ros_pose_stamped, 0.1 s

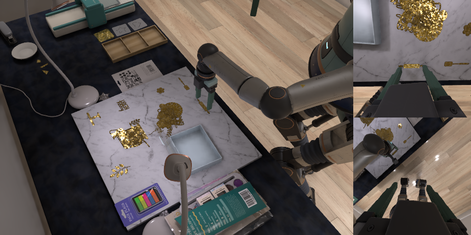R 408 44 1121, 0 0 -100, 0 -100 0, 80. L 521 193 791, 0 0 -100, 76 -65 0, 57. Camera 411 968 1708, 16 -58 -80, -97 -26 -1
right_pose: {position: {x: 0.4082, y: 0.0441, z: 1.1211}, orientation: {x: -1.000, y: 0.000, z: 0.000, w: 0.000}}
right_gripper: {position: 0.0800}
left_pose: {position: {x: 0.5206, y: 0.1931, z: 0.7908}, orientation: {x: 0.909, y: 0.417, z: 0.001, w: 0.000}}
left_gripper: {position: 0.0570}

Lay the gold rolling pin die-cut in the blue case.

left_pose: {position: {x: 0.5188, y: 0.1921, z: 0.7848}, orientation: {x: 0.909, y: 0.418, z: 0.001, w: 0.005}}
